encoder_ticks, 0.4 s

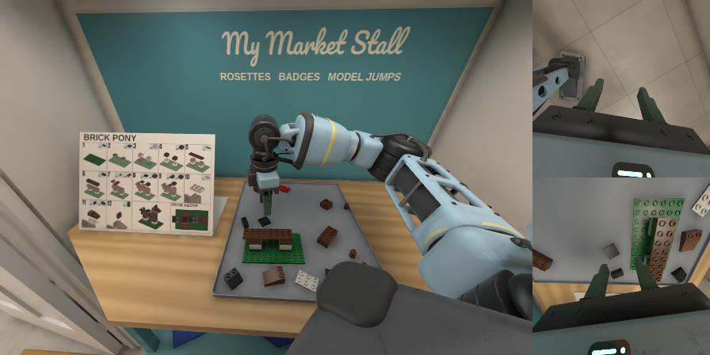R joints 126 64 -84 109 -84 100 -11, 476 -340 956, -1 0 -100, -84 54 1, 45. L joints 22 16 -69 26 -134 22 -155, -33 293 260, -32 0 -95, 1 100 0, 60. Torso joints 361. Base. Head -45 31. Camera 194 -64 1286, 61 -61 -52, -71 -71 0
3477,2773,1093,3288,1094,3182,1919,45,2301,2225,1264,2347,524,2293,280,60,361,0,0,2048,1537,2401

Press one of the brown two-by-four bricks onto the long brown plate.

3463,2691,1063,2966,1030,3158,1430,45,2301,2227,1264,2350,521,2294,283,60,361,0,0,2048,1537,2401
